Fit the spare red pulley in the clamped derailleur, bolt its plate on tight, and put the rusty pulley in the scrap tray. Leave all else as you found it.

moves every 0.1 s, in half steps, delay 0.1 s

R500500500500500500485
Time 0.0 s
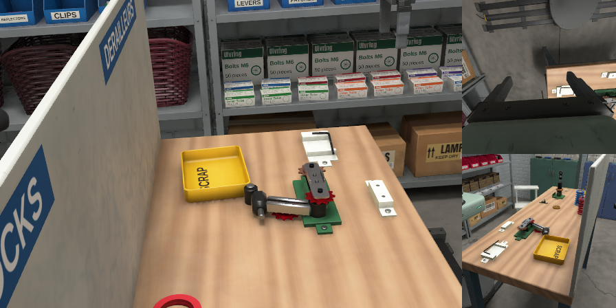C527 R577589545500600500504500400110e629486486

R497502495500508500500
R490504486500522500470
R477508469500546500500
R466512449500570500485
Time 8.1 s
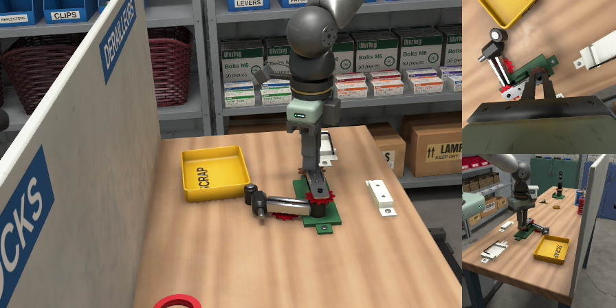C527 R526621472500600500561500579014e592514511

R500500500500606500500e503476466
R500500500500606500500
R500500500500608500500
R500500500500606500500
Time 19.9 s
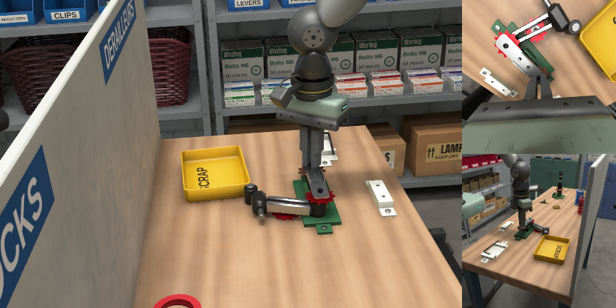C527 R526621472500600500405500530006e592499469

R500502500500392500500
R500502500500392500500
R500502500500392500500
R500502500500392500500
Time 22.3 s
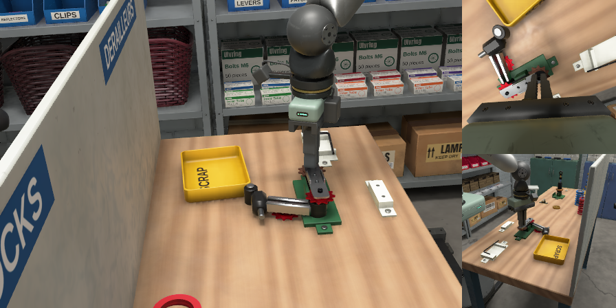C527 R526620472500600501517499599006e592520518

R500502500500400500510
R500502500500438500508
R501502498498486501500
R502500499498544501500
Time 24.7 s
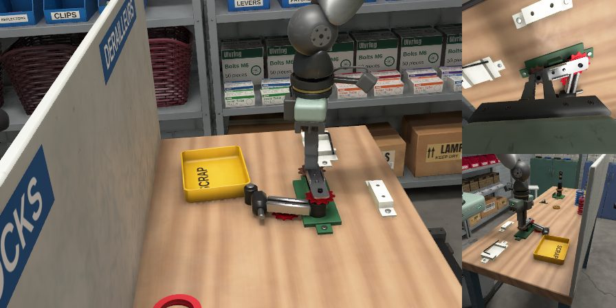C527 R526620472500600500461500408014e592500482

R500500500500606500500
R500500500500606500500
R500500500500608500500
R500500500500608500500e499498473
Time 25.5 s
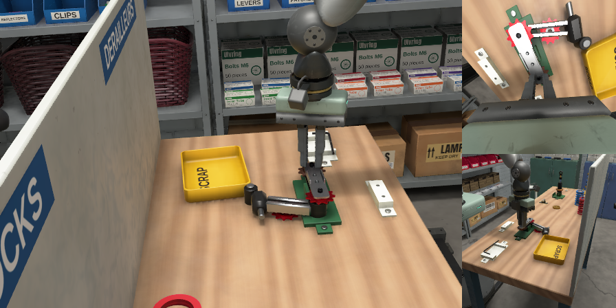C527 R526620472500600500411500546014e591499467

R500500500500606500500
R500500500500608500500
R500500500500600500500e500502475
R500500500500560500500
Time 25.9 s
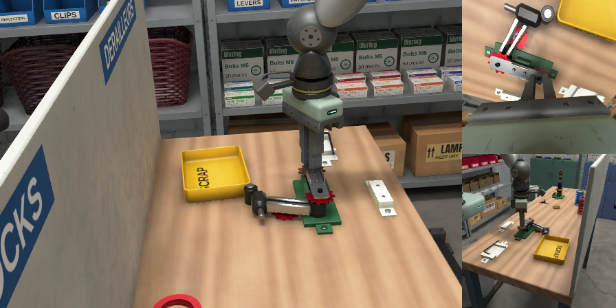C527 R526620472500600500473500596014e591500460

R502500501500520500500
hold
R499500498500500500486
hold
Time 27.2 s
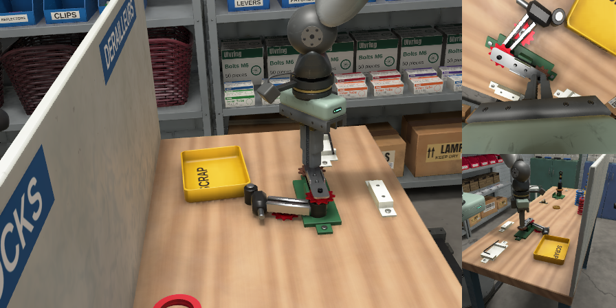C527 R526620472500600500424500566006e591499465

R500500500500394500500e502500537
R500500500500392500500
R500500500500392500500
R500500500500394500500
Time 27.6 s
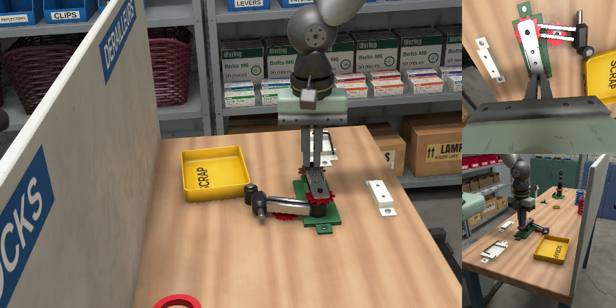C527 R526620472500600500401500489006e592499473

R500500500500394500500
R500500500500392500500
R500500500500392500500e502506539
R500500500500394500500
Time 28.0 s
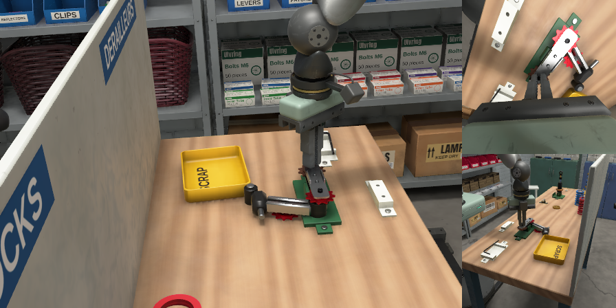C527 R526620472500600500441500420006e592500480

R500500500500394500500
R500500500500392500500
R500500500500392500500
R500500500500394500500e501512541
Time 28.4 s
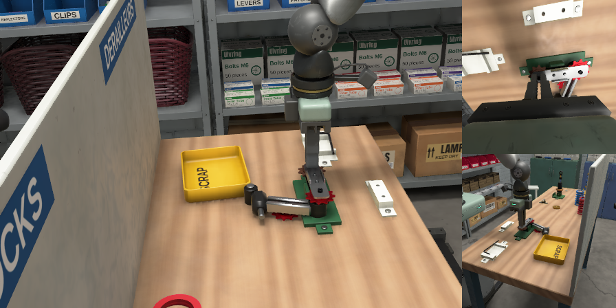C527 R526620472500600500519500402006e593502488

R500500500500394500500
R500498500500392500500
R499498498500392500500
R499498498500394500500
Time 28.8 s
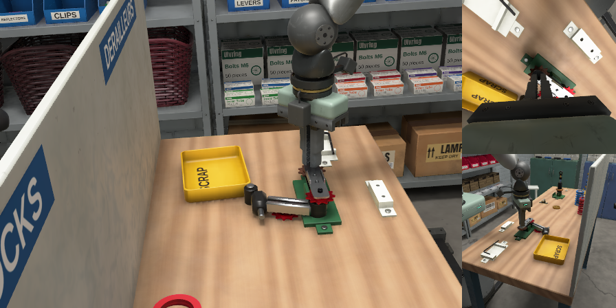C527 R526620472500600500590500456006e593505496

R500498500500394500500e499522544
R500498500500392500500
R500498500500392500500
R499498498500394500500
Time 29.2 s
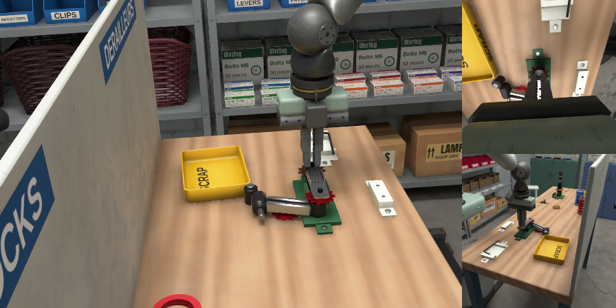C527 R526620472500600500596500526006e593510505

R499498498500394500500
R500498500500392500500e497532544
R500498500500392500500
R500498500500394500500
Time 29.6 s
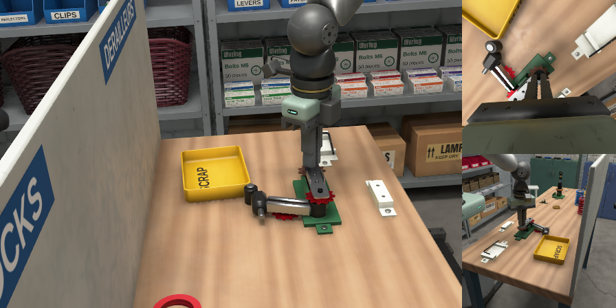C527 R526620472500600500546500589006e592516514

R500498500500394500500
R500498500500392500500e498538538
R500498500500400500500
R500498500499438498500
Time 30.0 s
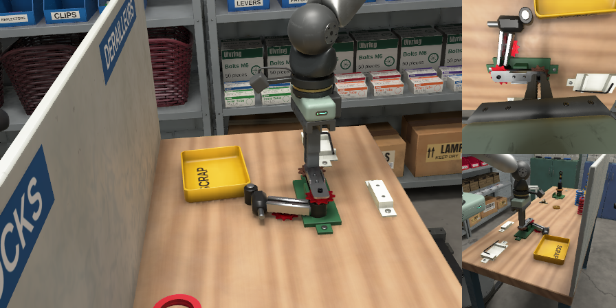C527 R526620472499600500469500595006e592524522

hold
hold
hold
R502492499
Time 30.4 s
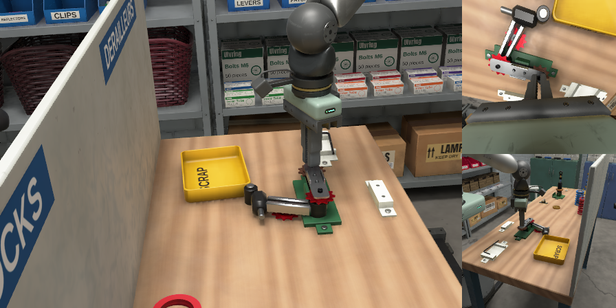C527 R526620472500600500460500592006e591525522

R502482499500504500500
R504476499500520500500
R506476498500540500500
R512486499500568500500
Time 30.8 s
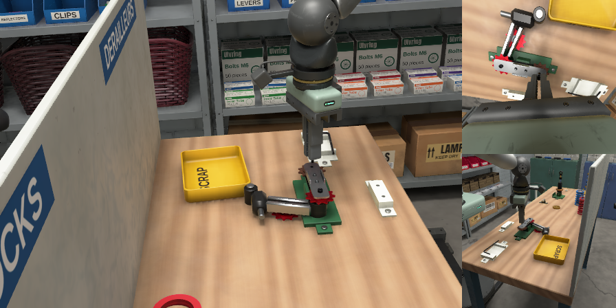C527 R527615471500600500482500598006e594520521

R516496498500590500500e516464475
R522498496500598500500
R528498495500600500500
R533500493500600500500
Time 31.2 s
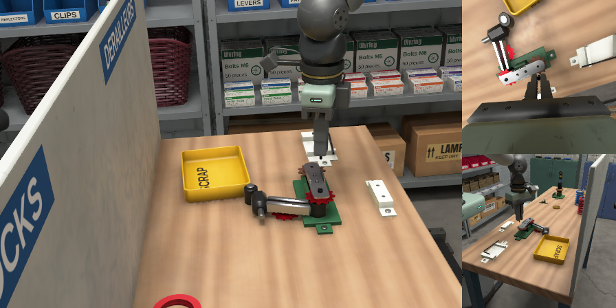C527 R533614470500600500554500584006e598511514

R538502494500600500500
R542500493500602500500
R545498492500602500500e531456452
R545500492500600500500
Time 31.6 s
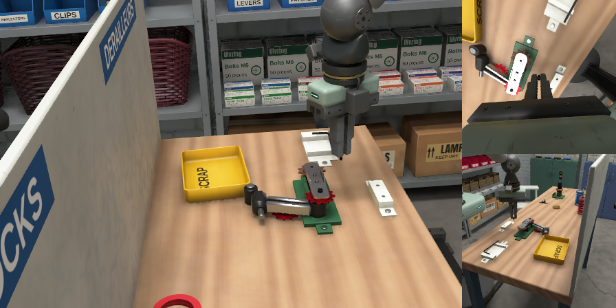C527 R542615469499600500598501522006e604500503

R544500493499600498500
R540500494499602498500
R534500495500602500500
R528502495500600500500
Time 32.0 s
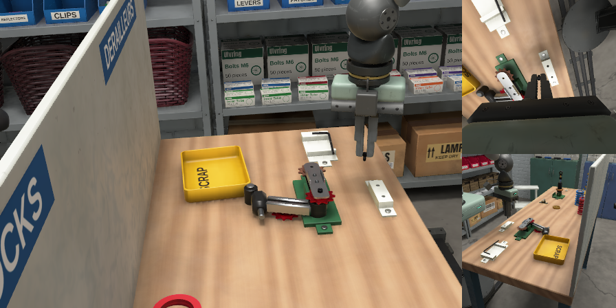C527 R550615468500600500590500456006e610493491

R522510496500598500500
R516526498500590500500
R512540497500574500500
R508538498499546498500e473512501
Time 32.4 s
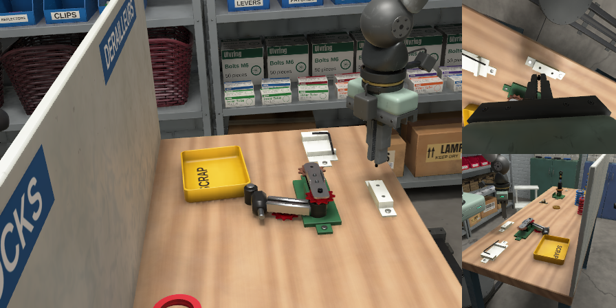C527 R554620467500600500542500409006e609492484

R502526499500520500500
R501514502
R500506500
R500500500500500500500
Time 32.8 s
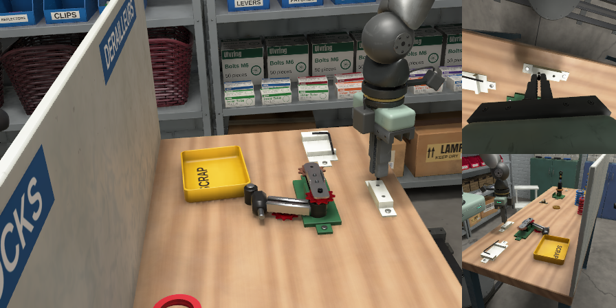C527 R554624467500600500534500406006e606493485

hold
R500500500
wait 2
R500504500
R500508500
R500510500
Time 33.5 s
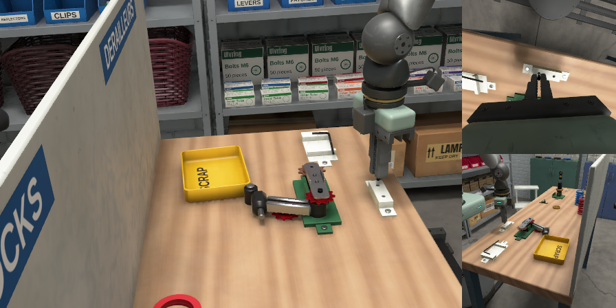C527 R554624467500600500534500406006e605493485

R500510500
R500508500
R500508500
R502510499
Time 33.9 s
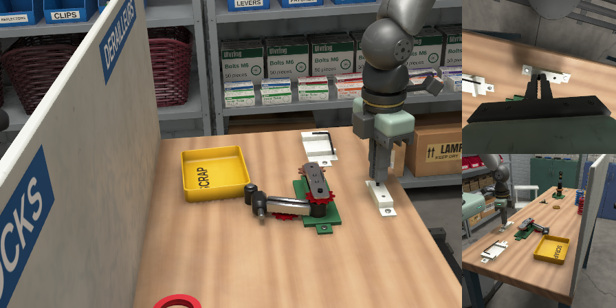C527 R554626467500600500534500406006e603494485

R500510500
R500508500
R500508500
R500506500
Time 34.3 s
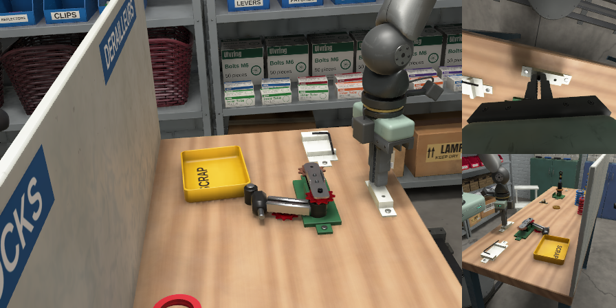C527 R554629467500600500534500406006e602495485

hold
hold
R500500500500500500510
R500500500500500500508
hold
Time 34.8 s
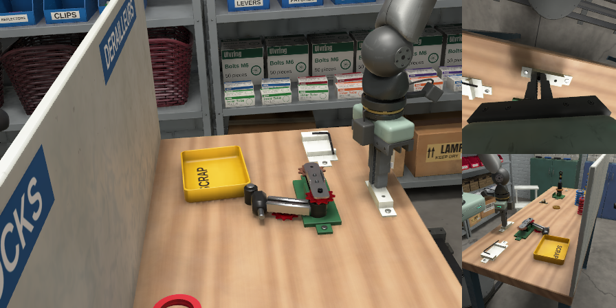C527 R554629467500600500534500406014e602495485

hold
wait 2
R500486500500502500500
R500468500500508500500
R495448497500532500500
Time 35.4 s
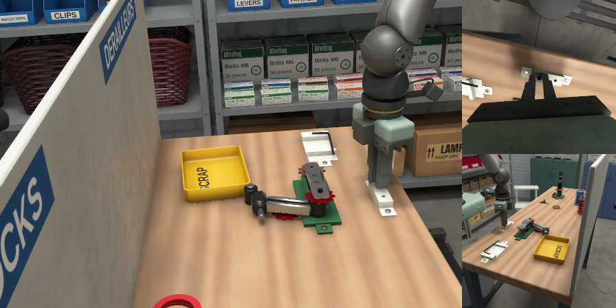C527 R554626467500600500531500405014e604494484

R490438494500558500500
R485450491500580500500
R480470489500596500500
R473488484500602500500
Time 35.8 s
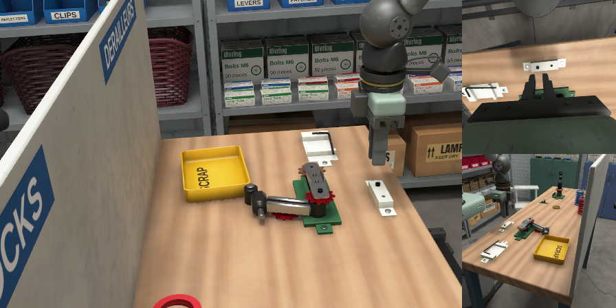C527 R551616465500600500484500401014e611490478

R468496480500604500500e479506483
R463500479498604501500
R461500477498604501500
R458500474500604500500
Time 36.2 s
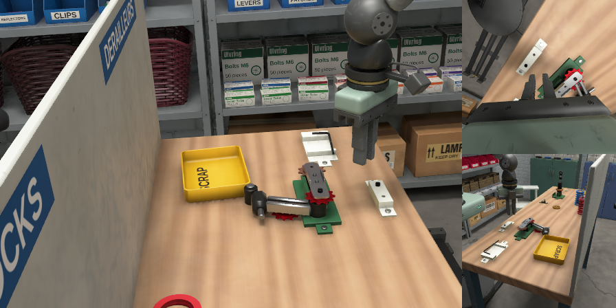C527 R544614461500600500418500443014e605491473

R457502472500604500500
R458500474500604500500
R461500477500604500500
R466500480500604500500
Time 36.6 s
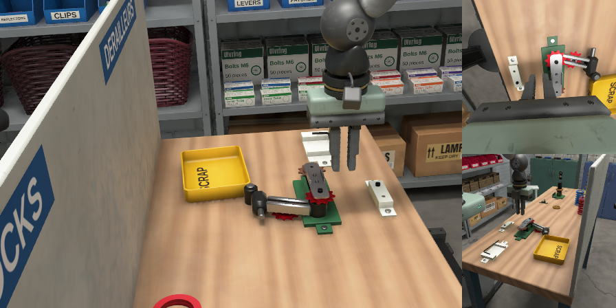C527 R534614455500600500404500529014e599494465

R470500481500604500500e483510474
R476502486501602502500e485508475
R481504491501596502500e488508472
R489510490500574500500e490510472
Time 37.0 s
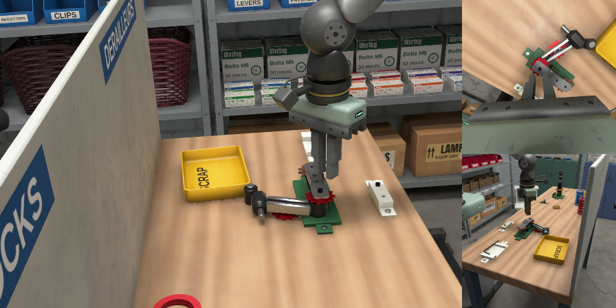C527 R528615452500600500444500583014e595496459

R495516495500548500500e492510469
R498512499500524500500e495506474
R498506501500508500500e498502484
Re498500494
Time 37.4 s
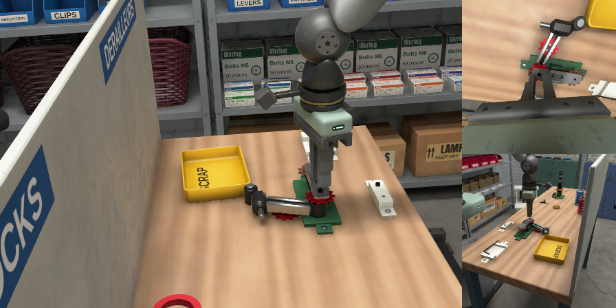C527 R527617451500600500473500596014e594498454

R500500500
hold
hold
R500508500
R500514500
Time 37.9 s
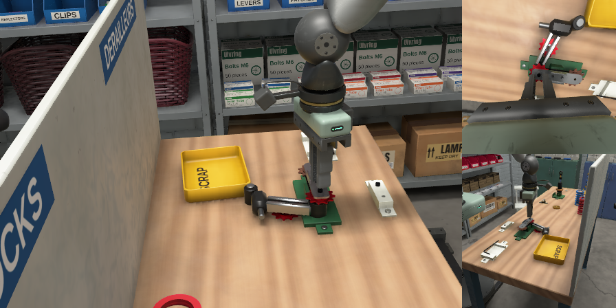C527 R527618451500600500473500596014e594498454

R500518500e492508486
R502516499e493508483
hold
hold
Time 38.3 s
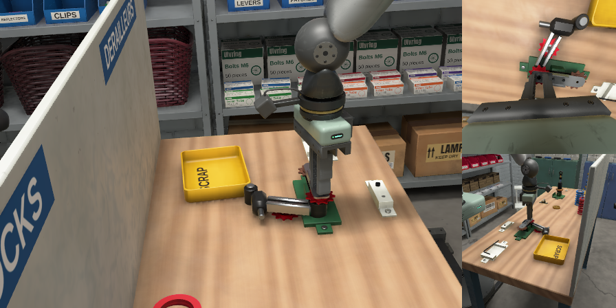C527 R527621451500600500473500596014e592500451

R498500501500500500486
hold
hold
hold
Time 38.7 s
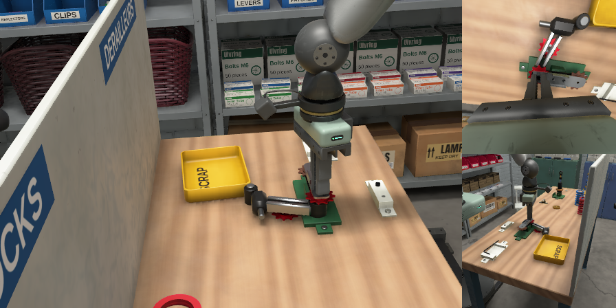C527 R527621451500600500473500596007e592500452

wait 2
R499500498500454500500
R499500498500408500500
R499500498500394500500
R499500498498394501500
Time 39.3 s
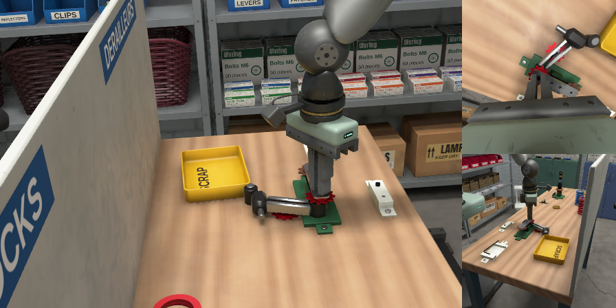C527 R527621451500600501427500568007e592499455

R499500498498392501500
R499500498500392500500
R499500498500392500500e495502536
R499500498500392500500
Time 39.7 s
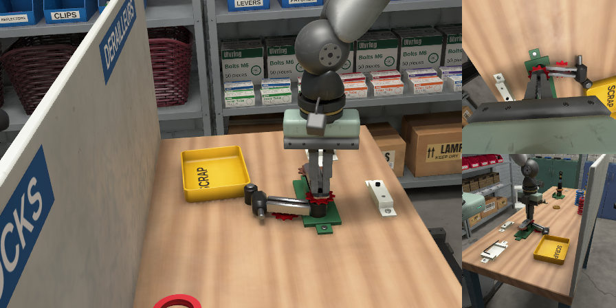C527 R527621451500600501400500492006e591499463

R499500498498394501500
R499500498499394498500
R501500498499392498500
R502500499498392501500e494506541
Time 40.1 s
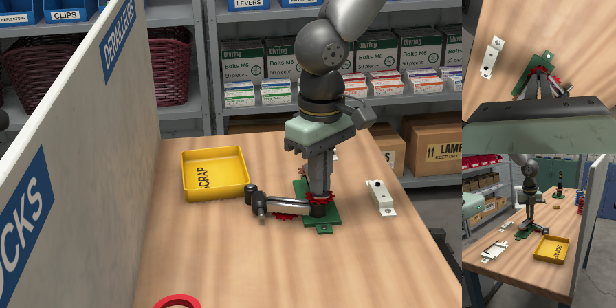C527 R527621451500600501438501422006e590500469

R502500499498392501500
R502500499500394500500
R502500499500394500500
R502500499499392498500
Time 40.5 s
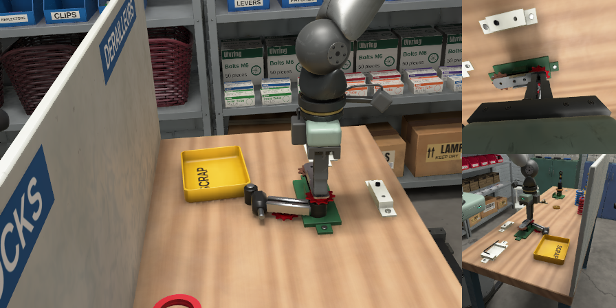C527 R527621451499600500515500401006e589502478

R502502499501392498500e492516541
R502502499500394500500
R500502500500394500500
R500502500500392500500
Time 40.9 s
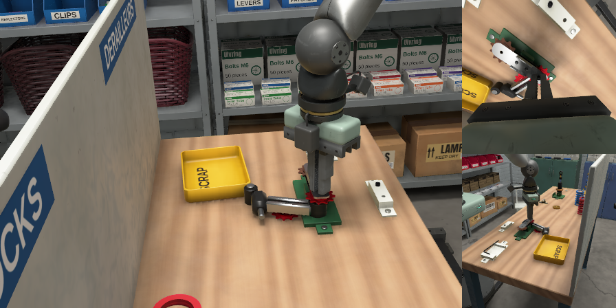C527 R527621451500600500583501444006e588505486

R500502500500392500500
R500502500500394500500e489524544
R500502500500394500500
R500502500499392498500
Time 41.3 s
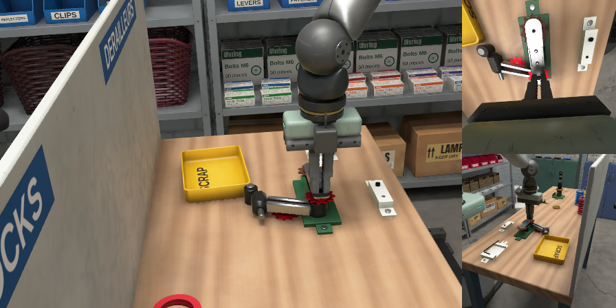C527 R527621451499600500597500523006e586510495

R500502500499392498500
R500502500500394500500e492532541
R500502500500394500500
R500502500500392500500
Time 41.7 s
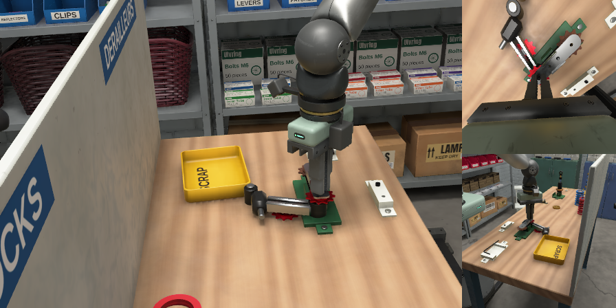C527 R527621451500600500540500592006e584516504

R500502500500392500500
R500502500500392500500e491538537
R500502500500392500500
R500500500500400500510
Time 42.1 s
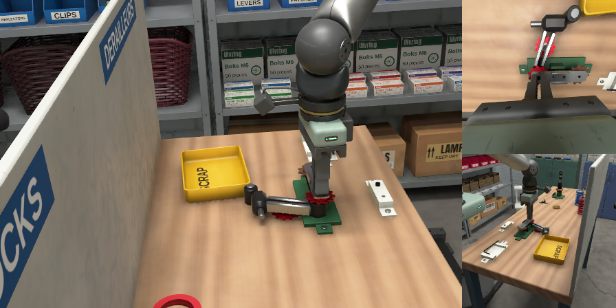C527 R527621451500600501469499595006e582524511

R500500500500440500508
R499502498499480498500
hold
R500500500500508500500
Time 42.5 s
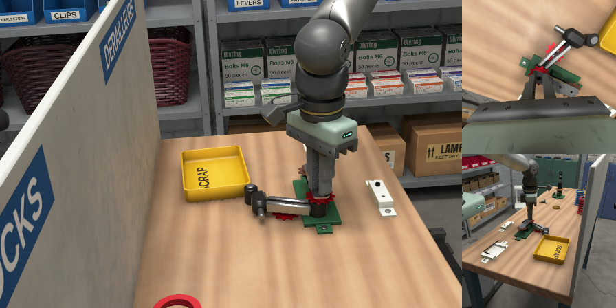C527 R527621451500600500445500583014e582527513

R502500501500546500500
R502500499500586500500e507474481
R499500498500604500500
R500500500500608500500
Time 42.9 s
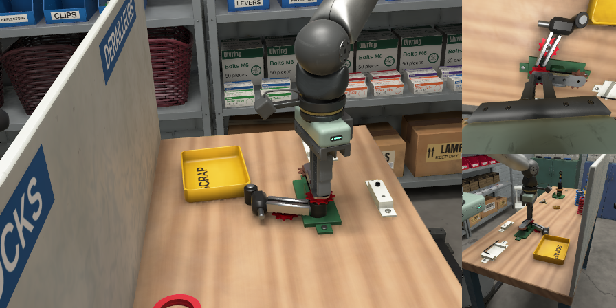C527 R527621451500600500496500600014e583522509

R500500500500608500500
R500500500501608502500e508468469
R500500500501608502500
R500500500500608500500
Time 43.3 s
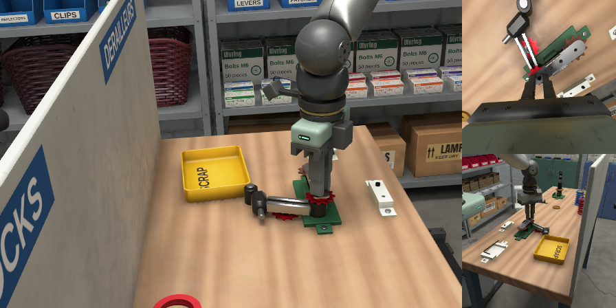C527 R527621451500600500578500563014e585514501

R500498500500606500500
R500500500500606500500
R500500500500608500500
R498500501500608500500e507482465
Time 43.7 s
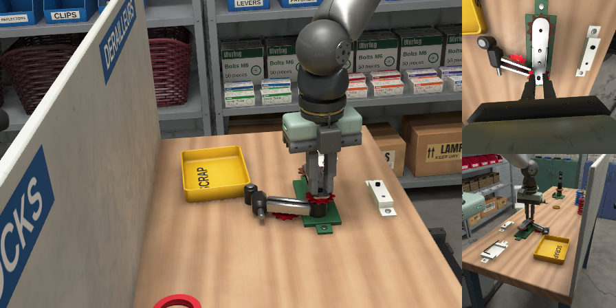C527 R527621451500600500600500496014e587508492

R500500500500606500500
R500500500500606500500
R500498500500608500500
R500500500500608500500
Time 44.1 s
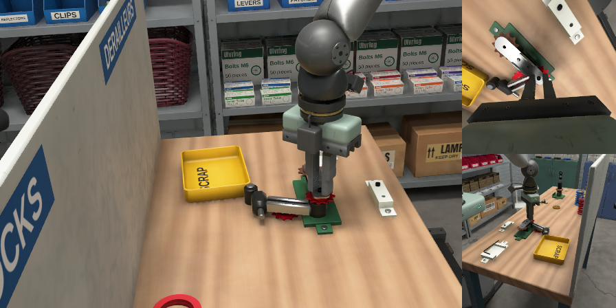C527 R527621451500600500565500424014e588504483

R500500500500606500500
R500500500500606500500e504490470
R501500502500606500500
R501500502500606500500
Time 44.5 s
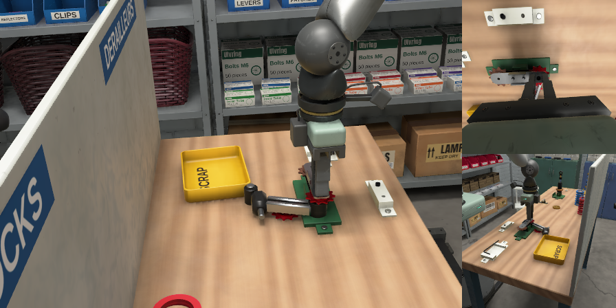C527 R527621451500600500488500401014e589501476

R499500498500606500500
R499500498500608500500
R500500500500608500500
R502500499500606500500
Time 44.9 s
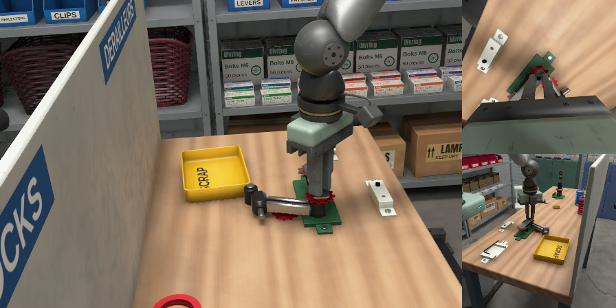C527 R527621451500600500419500442014e590500467

R500500500500606500500e505496474
R500500500500608500500
R501500502500608500500
R500500500500606500500
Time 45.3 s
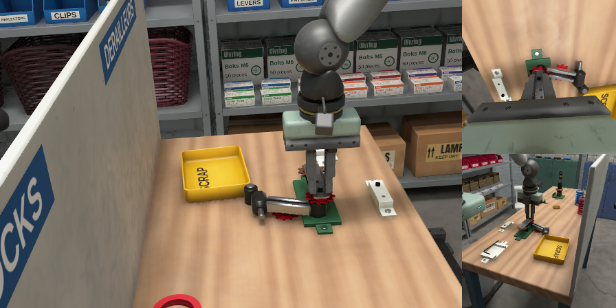C527 R527621451500600500402500520014e591499461

R500500500500606500500
R500500500500606500500
R500500500500608500500e503500472
R500502500502600499500
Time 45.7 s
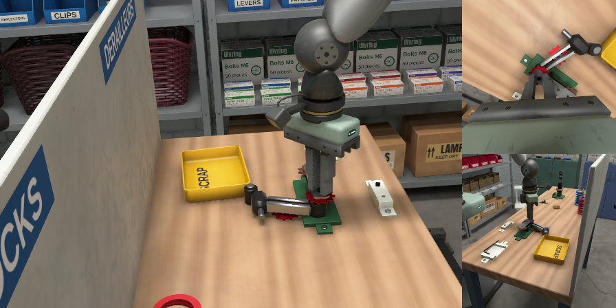C527 R527621451500600499448501585014e592499454

R500500500502560499500
R499500498500520500500
hold
R500500500500500500486
